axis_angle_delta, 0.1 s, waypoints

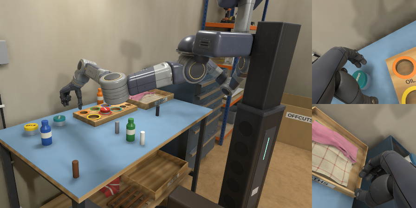R 594 -157 168, 14 -1 -99, 96 23 13, 24, tips 15 27 124, 21 66 125, 4 66 125, -12 67 122, -27 69 109. L 558 526 96, 0 -1 -100, -87 -50 0, 74, tips 15 -2 125, 24 -91 126, 6 -91 125, -10 -40 66, -21 -39 60. Base. Camera -520 827 501, 75 -57 -33, -59 -81 7

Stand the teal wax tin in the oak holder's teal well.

right rotation: 0.03 -1.00 0.08 0.6; gripper: 2.3; thumb: 0.0 0.0 0.0; middle: 0.0 0.0 0.0; little: 0.0 0.0 0.0
left position: 0.8 6.2 -1.0; rotation: 0.46 0.07 0.88 1.0; gripper: 7.4; thumb: 0.0 0.1 0.0; index: 0.0 0.0 0.0; middle: 0.0 0.0 0.0; ring: 0.0 0.0 0.0; little: 0.0 0.0 0.0
base: 0.0 0.0 0.0
